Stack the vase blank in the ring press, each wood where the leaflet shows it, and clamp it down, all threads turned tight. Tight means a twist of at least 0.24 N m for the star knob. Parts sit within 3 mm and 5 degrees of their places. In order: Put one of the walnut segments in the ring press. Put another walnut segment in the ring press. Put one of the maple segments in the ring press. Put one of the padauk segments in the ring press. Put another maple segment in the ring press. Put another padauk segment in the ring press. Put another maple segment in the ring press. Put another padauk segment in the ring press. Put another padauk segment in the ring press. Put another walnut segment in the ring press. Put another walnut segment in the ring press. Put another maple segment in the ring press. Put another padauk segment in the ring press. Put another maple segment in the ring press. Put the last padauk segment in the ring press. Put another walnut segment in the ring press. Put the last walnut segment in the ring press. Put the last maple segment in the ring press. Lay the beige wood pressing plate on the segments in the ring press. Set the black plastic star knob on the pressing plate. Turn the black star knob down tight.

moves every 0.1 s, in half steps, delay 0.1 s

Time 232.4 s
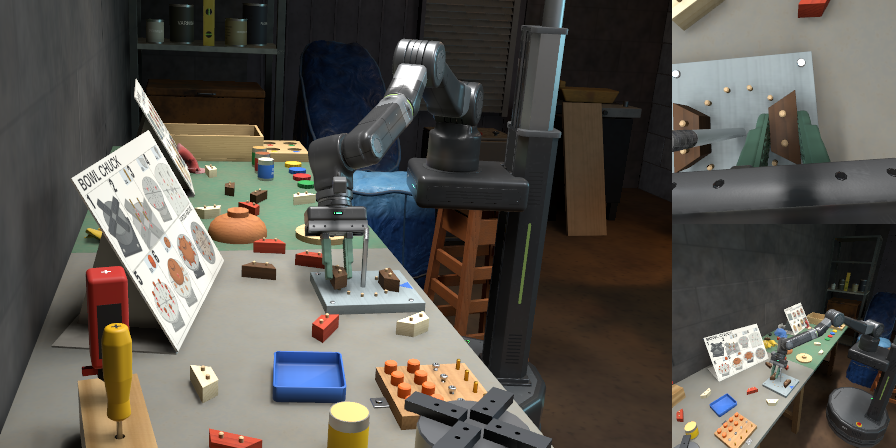C517 R509624577510587451402500481025e549532676

R501512503
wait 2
R502502501
hold
R502502501500500500512
hold
R501500503
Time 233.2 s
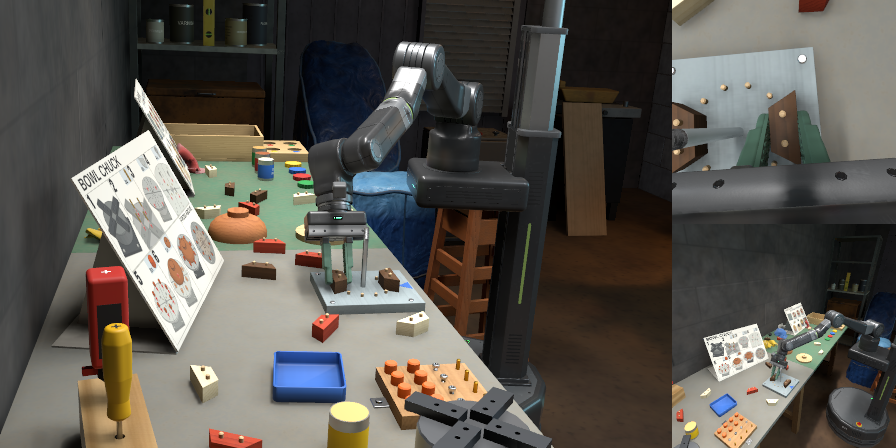C517 R509626577510587451402500480025e549533676

hold
hold
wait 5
R501496503
hold
hold
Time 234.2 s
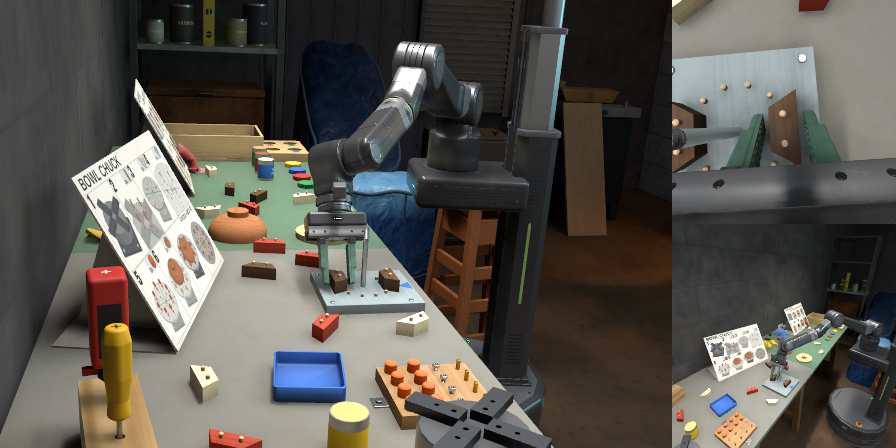C517 R509626577510587451402500480037e549533676

hold
R501480503
R500462504
R497442514
R489432530500496500500
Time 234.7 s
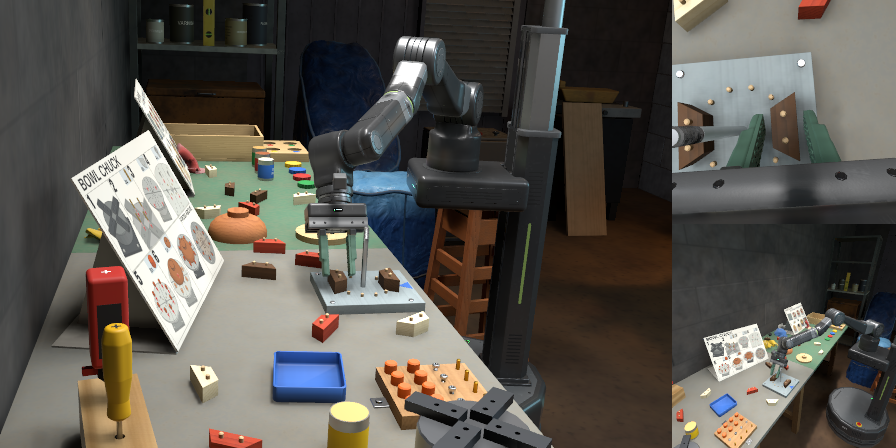C517 R509619578510587451402500481037e550528678

R474438563500490500500
R462458597500486500500
R457476614500476500500
R456488618500468500500
R456496618500460500500
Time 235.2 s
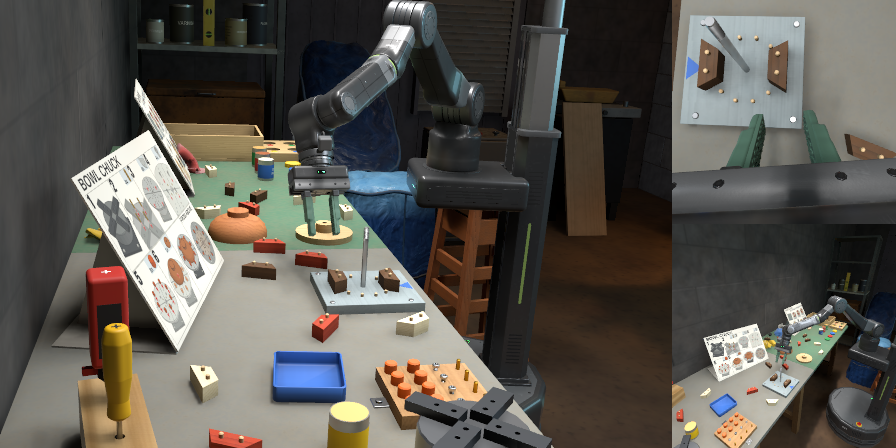C517 R498608607520587454408499460037e541509692

R458500619500450500519
R459502621503444499500
R458502623503440499500
R458502625500438500500
R455502626500438500500
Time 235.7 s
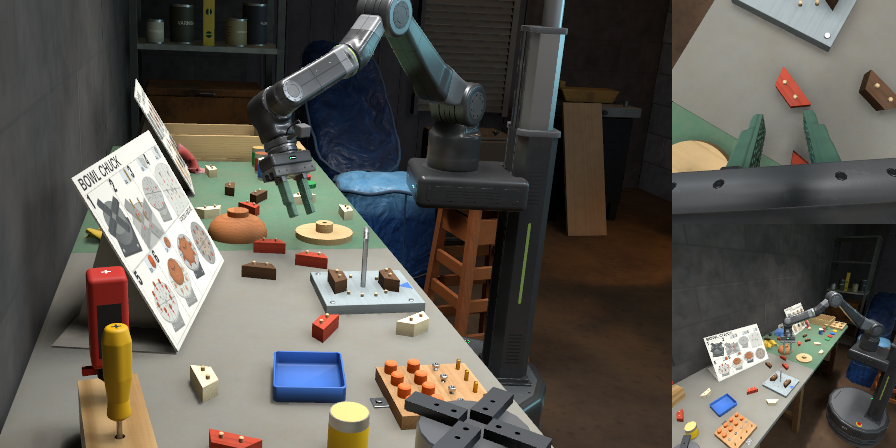C517 R486609640540587471443499418056e528507704

R455502626503438499500
R456502624503438499500
R455502626502438501500
R453502627502438501500
R453502627500438500500
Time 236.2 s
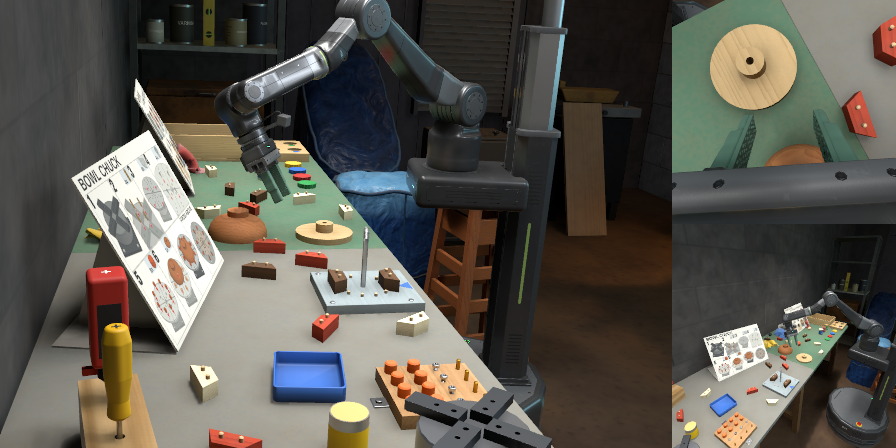C517 R475610671549587495491499400056e517510712

R451502627500438500500
R451502627503438499500
R449504626503438499500
R449504626502438501500
R449502626501438503500
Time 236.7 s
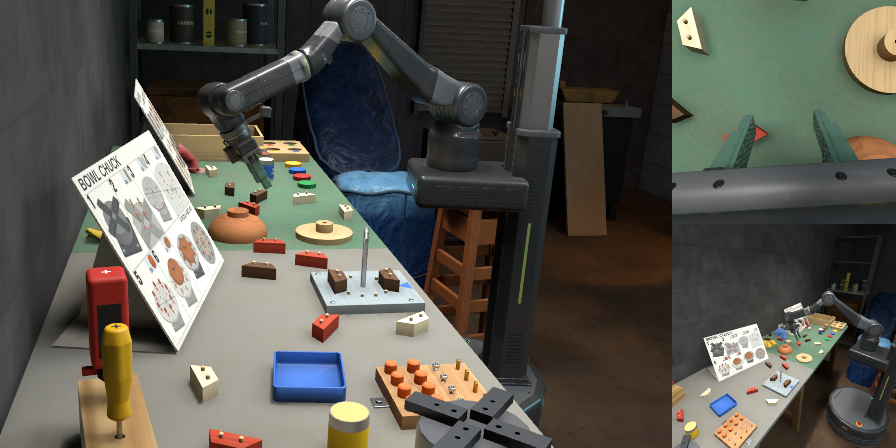C517 R462610706544587523547499412056e510511721

R448502623502438501500
R445502625502438501500
R443502624502438501500
R444500622501438503500
R444502622501438503500
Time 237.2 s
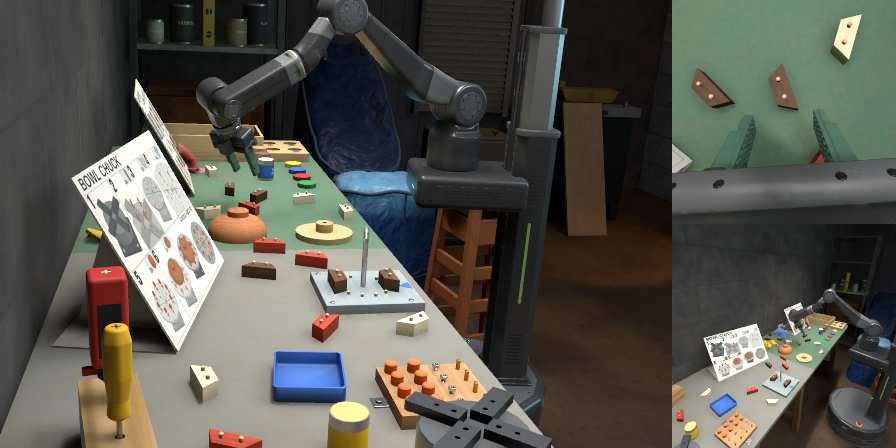C517 R447611740524587543588499452056e506507732

R442500621502438501500
R443502620502438501500
R443502618501440503500
R443500618499444502500
R444502616499450502500
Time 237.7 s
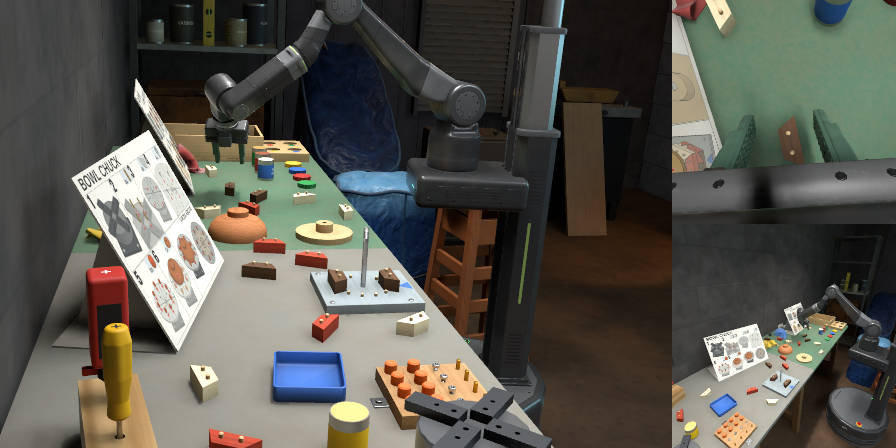C517 R431612776495587549599499511056e504502748

R446502616501460503500
R447502615501468503500
R451502610499478502500
R457502599500486500500
R468500574502492501500
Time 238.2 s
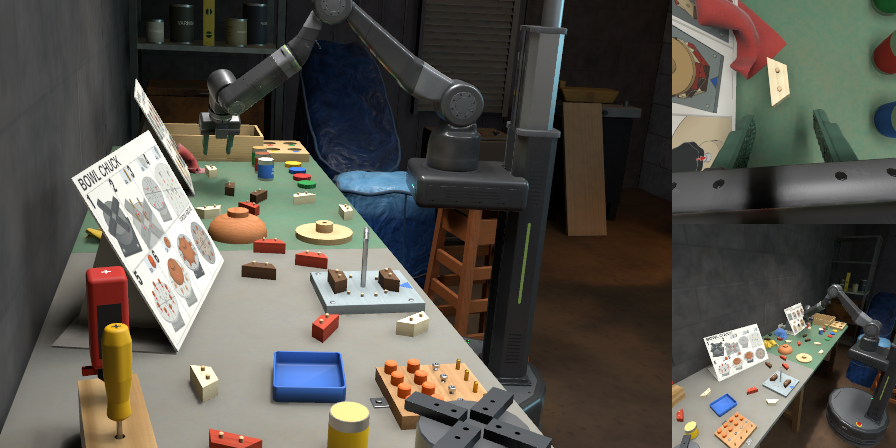C517 R419613803485587547595499532056e499505767

R481498544
R493498519
R498498506
hold
hold
hold
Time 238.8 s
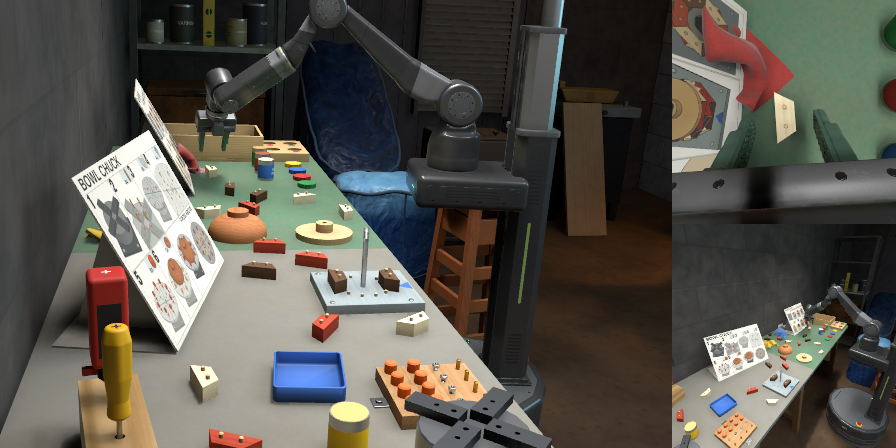C517 R416613809484587547594500533056e498506770

hold
R503500499
R503500497
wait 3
R500516506500500500492
R497536509
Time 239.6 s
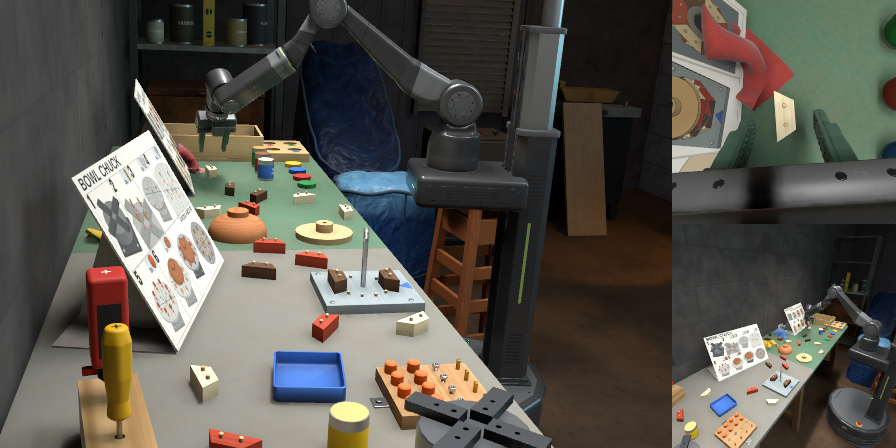C517 R416614809484587547594500533056e497507770

R495558513
R496570516
R498558512499500502500
R500538506
R501516503
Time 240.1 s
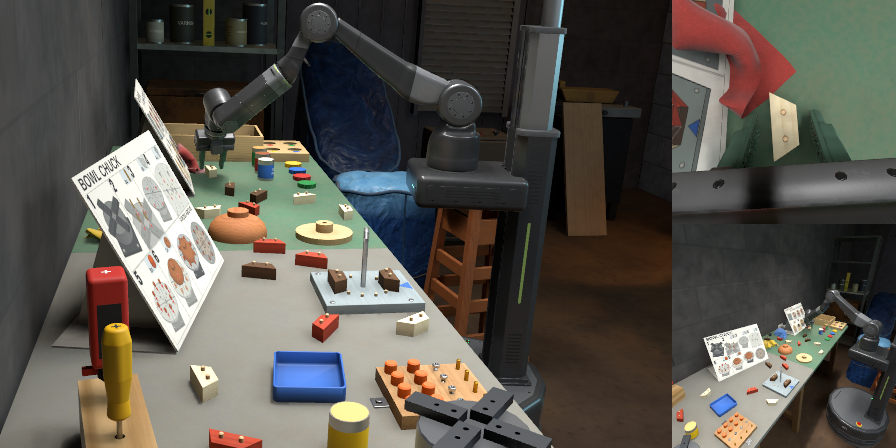C517 R415629812484587547594500533048e492517772

hold
hold
R503498499500500500460
R503500499500500500460
R503500499500500500460
hold
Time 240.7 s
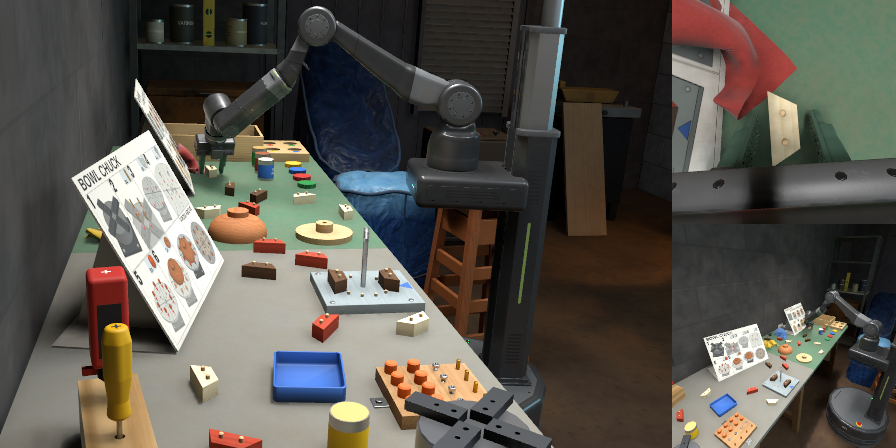C517 R415630812483587547594500533026e491518772

R500498500500500500465
hold
hold
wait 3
R503484499
R503466499
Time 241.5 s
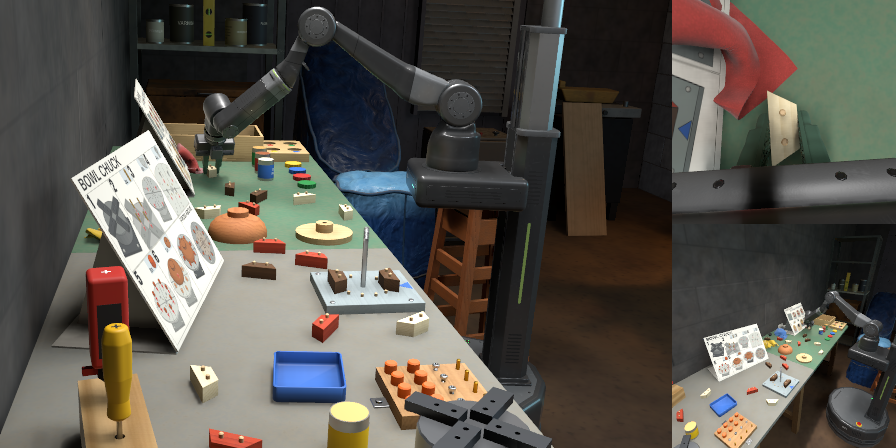C517 R415630812484587547594500533025e492517772

R506442500500508500500
R513422499500520500500
R526412493500538500500
R543412488500552500500
R558422481500556500500
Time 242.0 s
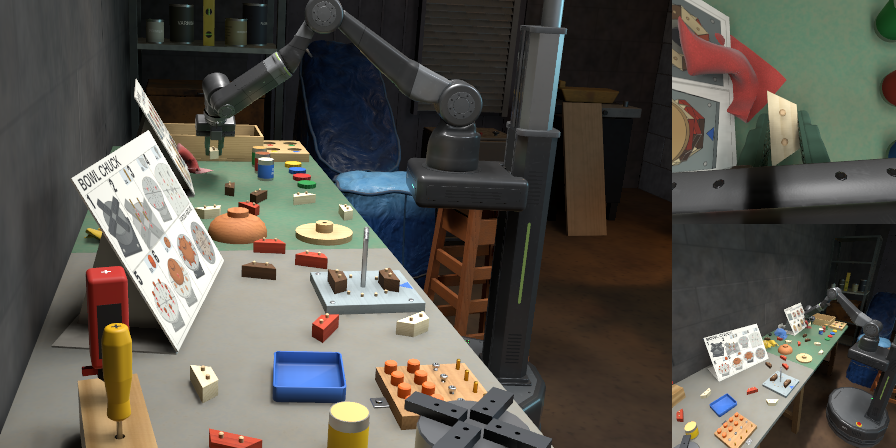C517 R420609811496587549600501508025e498506770

R573434476501556498500
R578452474501550498500
R572466473501540498500
R556480480501526498500
R537490486
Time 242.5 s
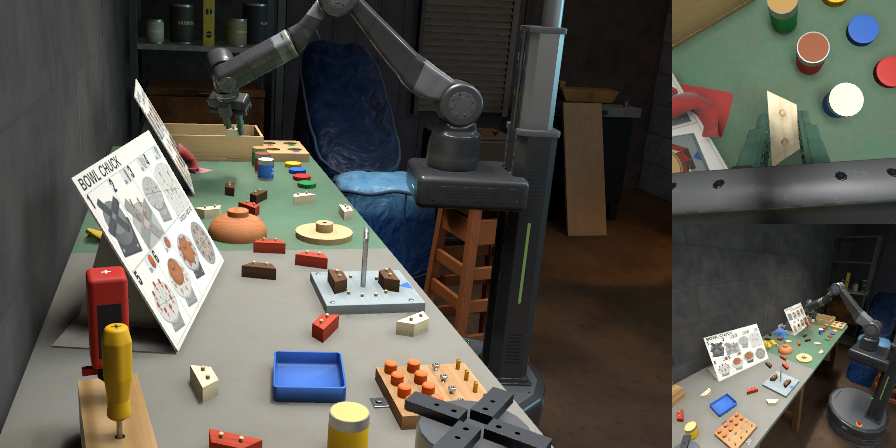C517 R437597805515587548595501469025e505496767

R520496492500504500500
hold
hold
hold
hold
hold
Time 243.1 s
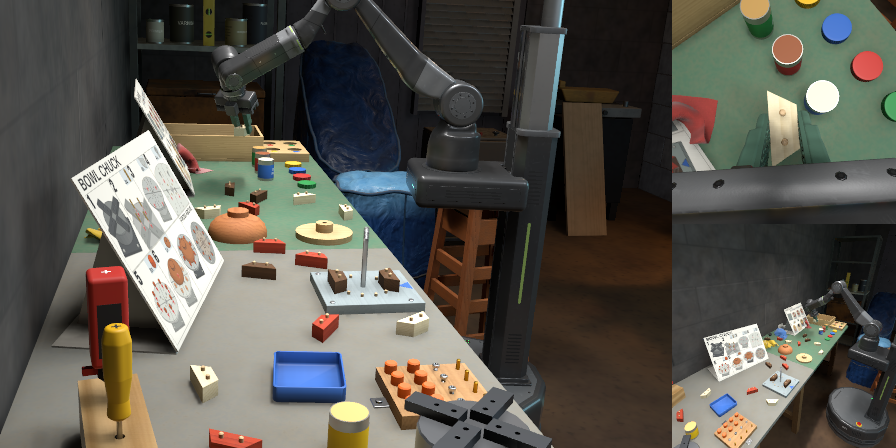C517 R440597803517587547594500466025e506495766

B500503501
B500509501
R503498499 B499516502
B499523503
B499529505
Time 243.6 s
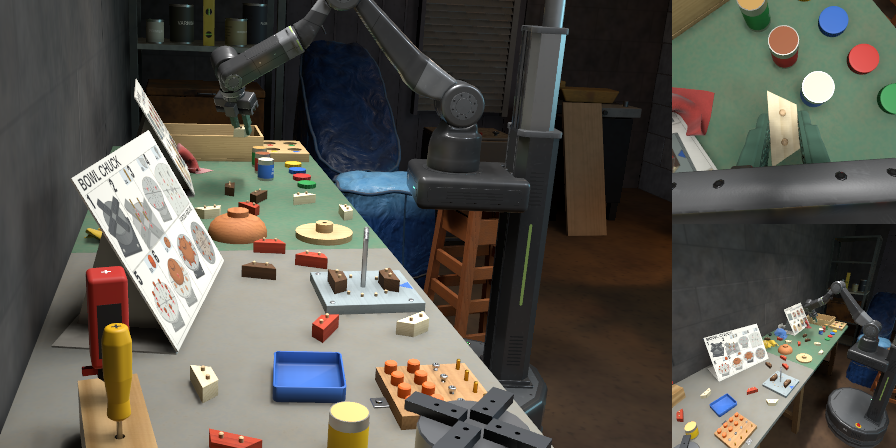C517 R441597796516587547594500467025e507495759

B499535506
B499540506
B498545506
B498550508
B498555509
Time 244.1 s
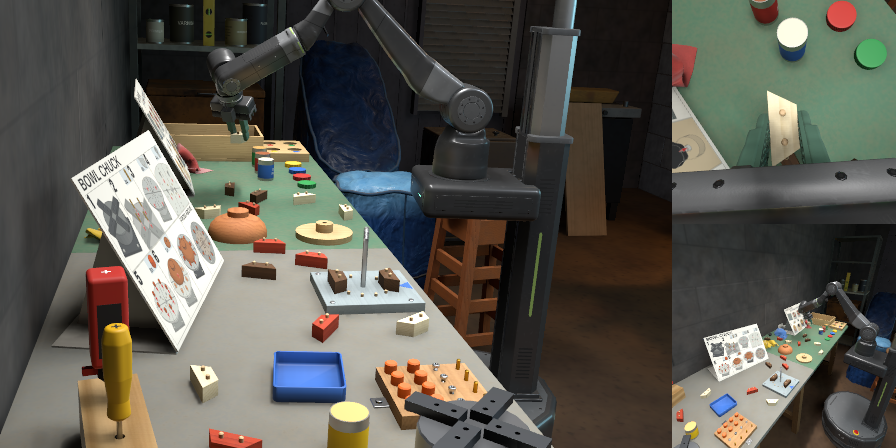C517 R442597769515587548595500469025e509495733

B498559509
B498562509
B497565510
B497568511
B497570511
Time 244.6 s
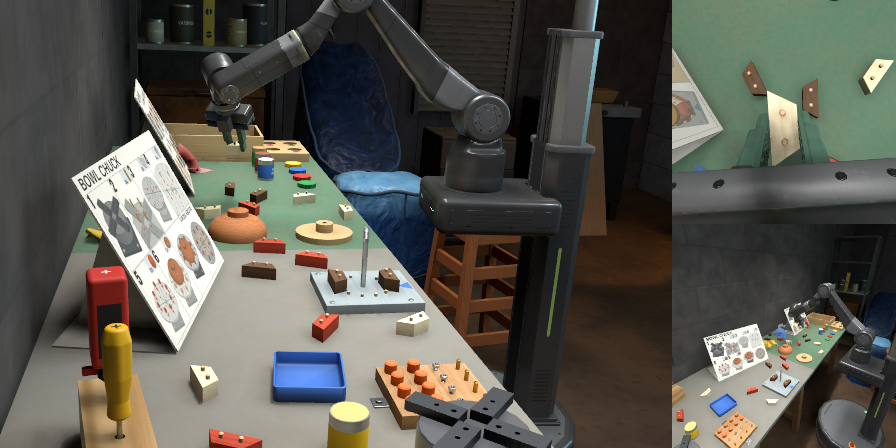C517 R444597727513587548596500473025e513495695

B498570511
B497571511
B497571511
B497571510
B497569510
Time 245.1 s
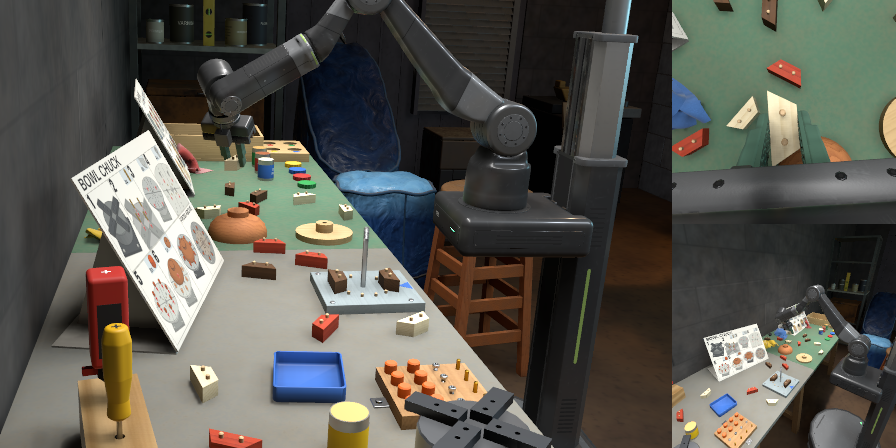C517 R449597681511587549597500477025e519495652

B497567510
B498565510
B498562510
B498559509
B498555508
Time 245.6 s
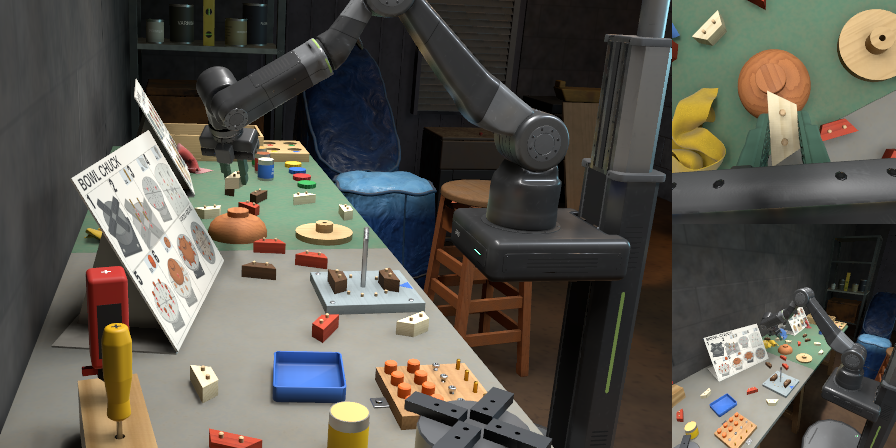C517 R456597636509586549598500481025e526495613

B498550508
B498545507
B499540506
B499534505
B499528505
